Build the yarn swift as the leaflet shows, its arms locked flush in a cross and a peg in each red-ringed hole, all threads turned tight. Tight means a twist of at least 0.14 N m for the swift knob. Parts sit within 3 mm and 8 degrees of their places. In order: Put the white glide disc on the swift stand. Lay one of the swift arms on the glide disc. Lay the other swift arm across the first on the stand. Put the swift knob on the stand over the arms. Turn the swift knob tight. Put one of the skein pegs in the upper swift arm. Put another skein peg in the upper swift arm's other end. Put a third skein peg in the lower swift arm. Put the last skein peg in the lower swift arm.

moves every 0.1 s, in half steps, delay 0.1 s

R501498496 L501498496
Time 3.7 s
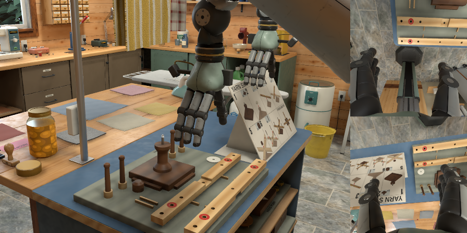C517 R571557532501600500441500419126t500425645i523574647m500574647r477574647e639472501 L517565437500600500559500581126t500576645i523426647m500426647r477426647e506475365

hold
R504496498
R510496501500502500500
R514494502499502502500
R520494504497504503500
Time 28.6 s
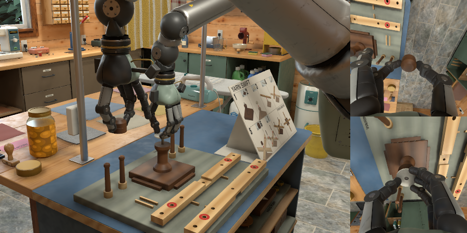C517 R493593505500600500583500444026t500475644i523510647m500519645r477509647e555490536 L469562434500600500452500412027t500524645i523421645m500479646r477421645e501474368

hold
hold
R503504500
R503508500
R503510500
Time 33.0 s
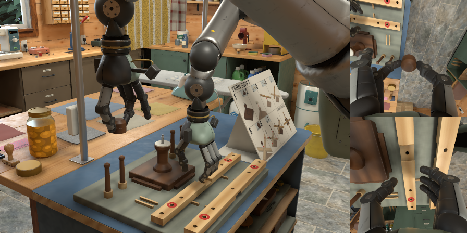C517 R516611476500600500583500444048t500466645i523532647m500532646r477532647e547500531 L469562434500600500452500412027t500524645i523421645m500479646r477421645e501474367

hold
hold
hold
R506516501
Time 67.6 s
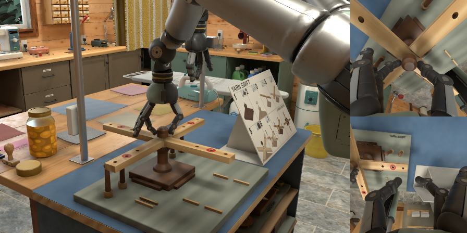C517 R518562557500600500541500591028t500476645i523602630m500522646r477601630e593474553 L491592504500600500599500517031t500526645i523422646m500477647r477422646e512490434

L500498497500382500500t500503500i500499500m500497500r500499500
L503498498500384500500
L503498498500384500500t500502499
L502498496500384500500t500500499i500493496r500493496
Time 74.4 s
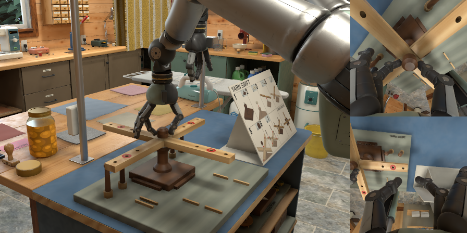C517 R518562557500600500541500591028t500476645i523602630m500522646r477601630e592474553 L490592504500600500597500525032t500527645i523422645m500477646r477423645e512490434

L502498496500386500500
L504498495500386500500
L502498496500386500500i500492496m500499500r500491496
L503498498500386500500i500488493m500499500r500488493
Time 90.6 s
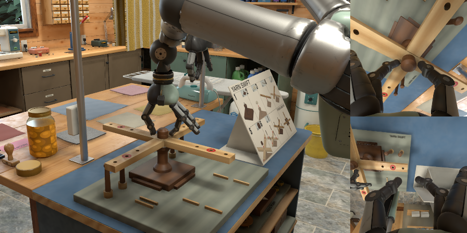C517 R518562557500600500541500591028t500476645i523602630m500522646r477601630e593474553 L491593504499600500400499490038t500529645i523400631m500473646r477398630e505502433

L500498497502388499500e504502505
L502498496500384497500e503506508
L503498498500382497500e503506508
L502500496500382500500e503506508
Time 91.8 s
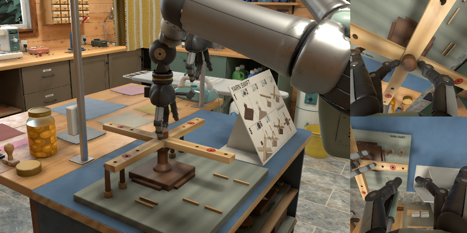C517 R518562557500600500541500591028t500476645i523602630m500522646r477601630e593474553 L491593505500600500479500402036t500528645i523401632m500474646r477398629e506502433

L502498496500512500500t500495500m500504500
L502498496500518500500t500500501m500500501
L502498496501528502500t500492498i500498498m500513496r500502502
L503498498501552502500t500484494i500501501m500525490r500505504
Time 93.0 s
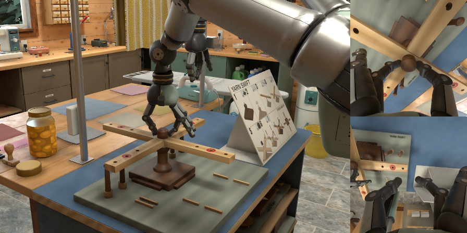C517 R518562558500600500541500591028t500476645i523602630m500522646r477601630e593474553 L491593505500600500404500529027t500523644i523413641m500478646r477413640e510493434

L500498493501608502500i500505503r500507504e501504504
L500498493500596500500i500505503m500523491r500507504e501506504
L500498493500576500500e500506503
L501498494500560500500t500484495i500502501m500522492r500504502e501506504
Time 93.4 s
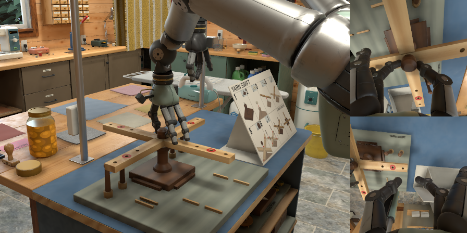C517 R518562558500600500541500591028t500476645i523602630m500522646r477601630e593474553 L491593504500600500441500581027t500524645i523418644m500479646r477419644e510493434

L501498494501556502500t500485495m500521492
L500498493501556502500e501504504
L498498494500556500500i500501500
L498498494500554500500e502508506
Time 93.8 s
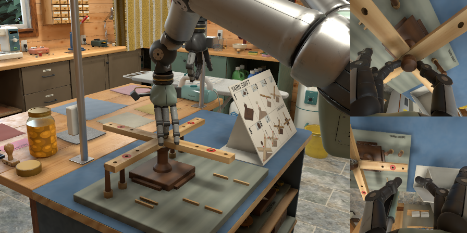C517 R518562557500600500541500591028t500476645i523602630m500522646r477601630e593474553 L491593504500600500486500599027t500524645i523420644m500479646r477422645e510492434

L498498494501554502500
L498498494501554502500i500502501m500520493e498508504
L498498494498556501500
L498498494500556500500e502504506
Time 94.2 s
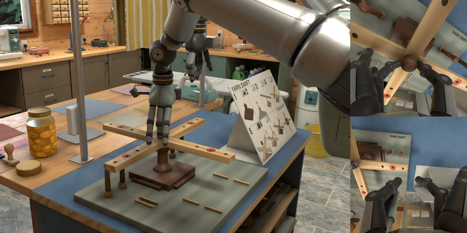C517 R518562557500600500541500591028t500476645i523602630m500522646r477601630e593474553 L491593504500600500523500597027t500524645i523421645m500479646r477422645e510492433

L498498494501554502500e497508502
L498498494501554502500
L498498494500556500500e501508504
L499498496500556500500
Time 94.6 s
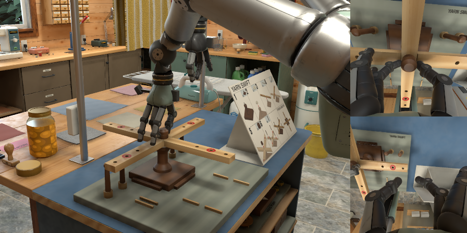C517 R518562557500600500541500591028t500476645i523602630m500522646r477601630e593474553 L491593504500600500561500580027t500524645i523422645m500479646r477422645e510492434

L502498496500478500500e504502505
hold
hold
hold
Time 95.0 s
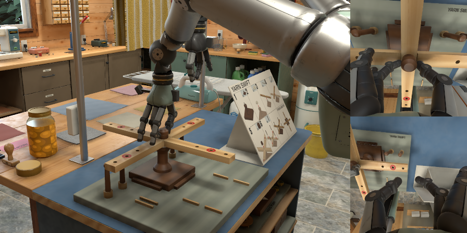C517 R518562557500600500541500591028t500476645i523602630m500522646r477601630e593474553 L491593504500600500558500582028t500524645i523422645m500479646r477422645e510492434

hold
L500498497501512502500t500481493m500527489
L500498497501526502500t500479492m500528488e498510504
L500498497500530500500m500529487
L500498497500530500500e499510506
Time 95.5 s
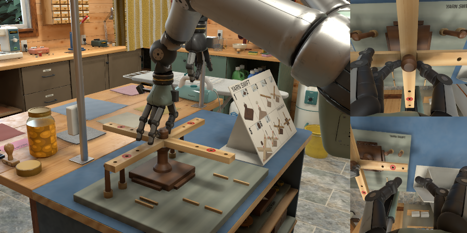C517 R518562557500600500541500591028t500476645i523602630m500522646r477601630e593474553 L491593504499600500565500576027t500524645i523422645m500479646r477422645e510492434

L500498497500520500500
hold
Lt500480492m500528488
hold
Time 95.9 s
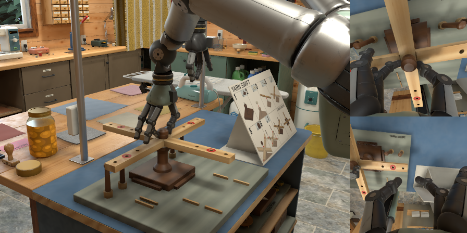C517 R518562557500600500541500591028t500476645i523602630m500522646r477601630e593474553 L491593504500600500575500566027t500524645i523422645m500479646r477422645e510493434

Lt500485495m500521492
Lt500495499m500508498
L502496496t500501500m500500501
Lm500499500
Lt500501500
L502498496m500499499
Lt500502499m500498499
Lt500504499m500496499
Lt500505499m500497500
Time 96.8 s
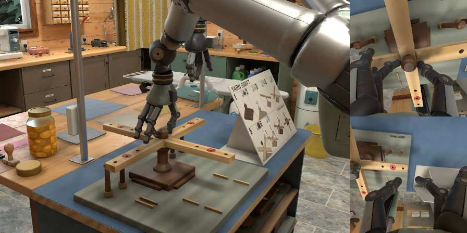C517 R518562557500600500541500591028t500476645i523602630m500522646r477601630e593474553 L491593504500600500575500566033t500527645i523422645m500476646r477422645e510493434

R499500496 L502494496t500502500i500494497r500494497
R491510484502500503500 L502470496i500486492m500498501r500486492
R478524471506500505500 L497446492i500484491r500481488
R466540458510500510500e469530509 L471438475500498503500i500485490r500483488
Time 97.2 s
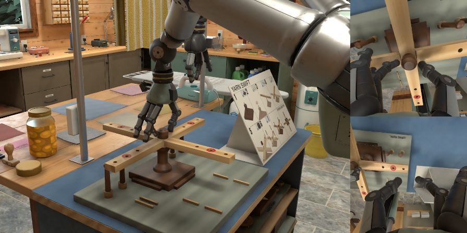C517 R517563556499600501541500591028t500476645i523602630m500522646r477601630e592474553 L491590504500600500575500566039t500530644i523418643m500473646r477417643e510491433

R454552447512500513500e459538509 L440446455498494504500i500487491r500488491
R449562443512502513500e450534500 L416470439495490504500i500491493r500493494
R450568445512502513500e444542500 L405494432495488504500i500494495r500496497
R460570455510500510500e448548502 L413524435495490504500i500497497e468532481
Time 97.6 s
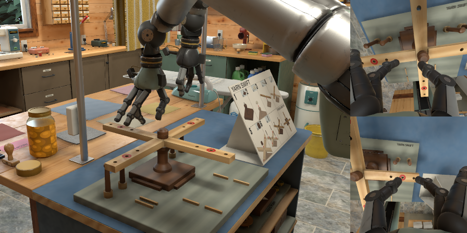C517 R508574547492599509542495591028t500476645i523602630m500522646r477601630e584480554 L479580496497600498573503569039t500529645i523401632m500472647r477400631e509485428

R473568468505500506500e453542498 L426544446496492505500r500498499e466546488
R483556481 L452552464e472548496
R493540488 L477546480e477546500
R500520493 L496526491
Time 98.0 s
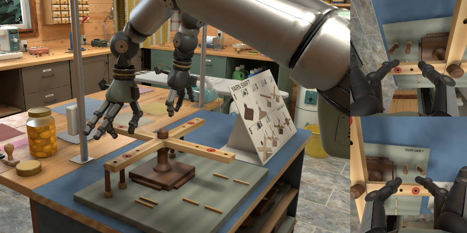C517 R501589540487598514542493590028t500476645i523602630m500522646r477601630e575488554 L463588485495600496568506573039t500529645i523398629m500472647r477397629e502492424

L501506494
R503496498501500502500
hold
hold
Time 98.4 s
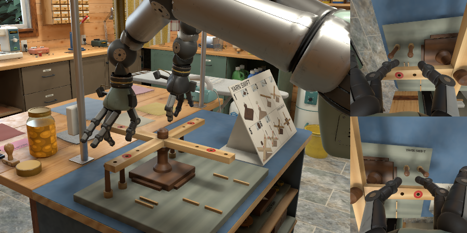C517 R501592539487598514542493590028t500476645i523602630m500522646r477601630e574490554 L462591484495600495568507573039t500529645i523398629m500472647r477397629e501495423

R499520498e488524504 L502520496t500499500m500502500
R498540497e483544511 L504540495t500496500m500505500
R499552498 L504552495
R499552498 L502552496t500496500m500504500
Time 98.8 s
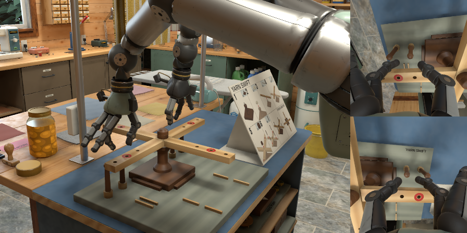C517 R500596539487598514542493590028t500476645i523602630m500522646r477601630e572494555 L462596484495600495568507573037t500529645i523398629m500474647r477397629e500498423

R502548496 L503548498t500499500m500503499e492544509
R502540496 L502540496t500494499i500503503m500510497r500502502e492546509
R502522496 L502522496t500498500i500499500m500501500r500501500e495532506
Lt500497499i500501501m500504499
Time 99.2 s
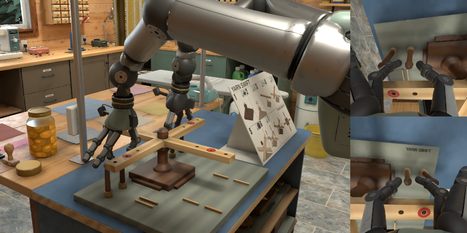C517 R500608539487598514542493590028t500476645i523602630m500522646r477601630e569501556 L462607484495600495568507573025t500524644i523398630m500481645r477398630e497507424

Lt500500501i500499499m500496502r500499499
Lm500497501r500496496
Li500497497r500496496
Lr500496496
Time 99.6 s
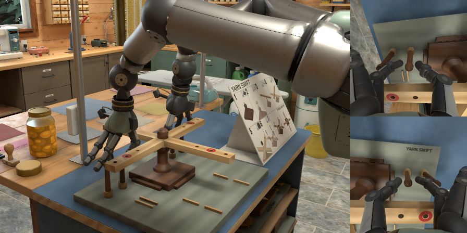C517 R500608539486598514542493590028t500476645i523602630m500522646r477601630e570501556 L463607484495600495568507573026t500523645i523400631m500479647r477400632e497507424

Rt500503500m500497500 Lt500497500i500497498m500504500r500497497
R502498496t500505500m500496500 Lt500495500m500505500
L502498499t500495500
Rt500505500m500496500 Lt500495500m500505500
Rt500505500m500496500 Lt500495500m500505500
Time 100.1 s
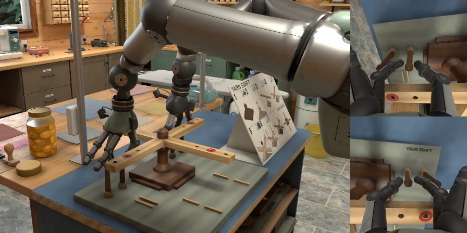C517 R500608539486598514542493590021t500480645i523602630m500519646r477601630e570501556 L462607484495600495568507573020t500520645i523398630m500483647r477401632e497507424

Rt500505500m500496500 Lt500495500m500505500
Rt500505500m500496500 Lt500495500m500505500
Rt500505500m500496500 Lt500495500m500505500
R502490496t500505500m500496500 L502490496t500498499m500504498r500497497
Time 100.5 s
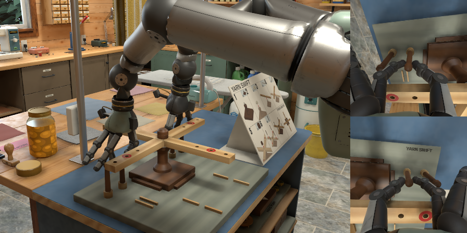C517 R500608539486598514542493590012t500485645i523602630m500515646r477601630e570501556 L462607484495600495568507573011t500515645i523398629m500487647r477401632e498507424

R500478497t500501499i500501499m500498499 L502472496t500495498i500503503m500509496r500499499
R502464499t500504498i500499500m500493497r500499500 L502452496t500492496i500506505m500513493r500502502
R503454498t500507496i500496504m500488494r500496503 L502438493m500513494r500505504
R502440496i500493506m500488495r500493506 L502420493t500491497i500506505m500513495r500506505
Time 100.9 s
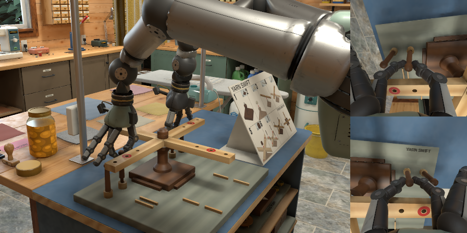C517 R500604540486598514542493590010t500486645i523601631m500514646r477601631e571499556 L462602484495600496568507573008t500515645i523399631m500488646r477402634e498503424

R502422496t500508497i500493505m500488496r500494505 L502400496t500491497i500506505r500506504
R502408496i500493505r500496503 L509388496i500507505r500505503
R503402498r500496502 L521386491r500503502
R492406493i500494504m500488495r500497502 L549414488i500505503e527436487
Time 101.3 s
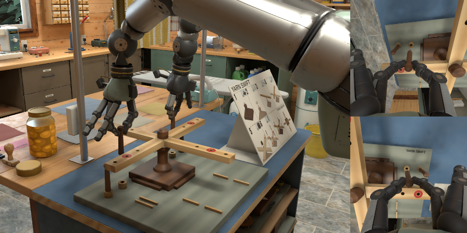C517 R500588539486598514542493590008t500487644i523592638m500513646r477593638e575491555 L463582484495600496568507573008t500514645i523407637m500488646r477411640e501492422

R471416485i500494504r500497502 L586458485i500506504r500498499e514448472
R446442476r500495503 L610492479i500507504
R423478468 L614504478e500476470
R408502465r500497501 L614508478499500498500e510474480
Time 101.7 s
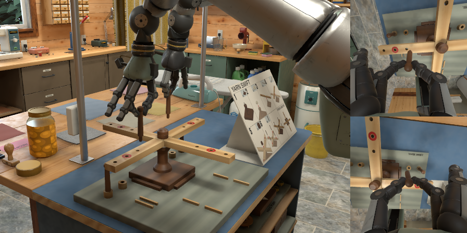C517 R494571537486598514542493590008t500487645i523586642m500512646r477588640e572484549 L480570482494600496568507573008t500514645i523414641m500488646r477413641e504480414

R407508463r500497501 L617506481i500503501e509480488
R415506467r500497501 L617504482e504490495
R421504469r500495502 L615504483i500503501
R437502473r500495502 L596504484i500503501
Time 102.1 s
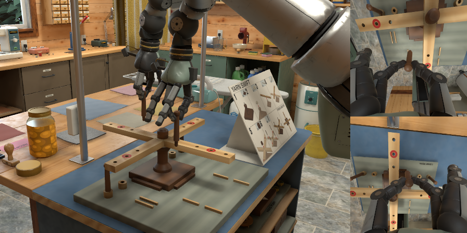C517 R474572530487598514542493590008t500487645i523585642m500512646r477583643e555486534 L504572478494600495568507573008t500514645i523419644m500488646r477412640e505475410

R453502478 L573504487
R470500487 L544502492
R488500494 L518500497
hold
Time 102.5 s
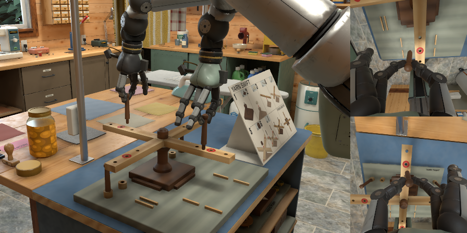C517 R463573526487598514542493590008t500487645i523585642m500512646r477579644e546490523 L520573476494600496568507573008t500514645i523422645m500488646r477412640e506475411

hold
hold
hold
hold
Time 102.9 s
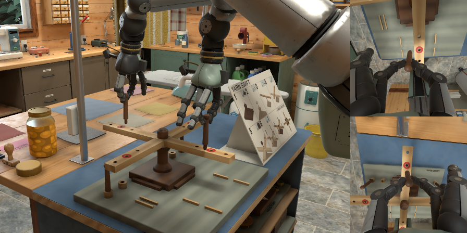C517 R462573526486598514542493590008t500487645i523585642m500512646r477579644e546490523 L520573476495600495568507573008t500514645i523422645m500488646r477412640e506475411

R504498499
hold
hold
hold
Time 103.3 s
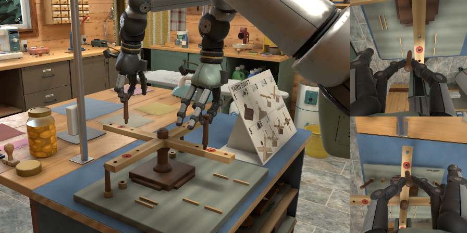C517 R462573526486598514542493590008t500487645i523585642m500512646r477579644e546490523 L520573476495600495568507573008t500514645i523422645m500488646r477412640e506475411

R491500504 L514502512
R479504509502500499500 L525504523
R479508509 L525504526503500500500
R486508505502500499500 L520504523
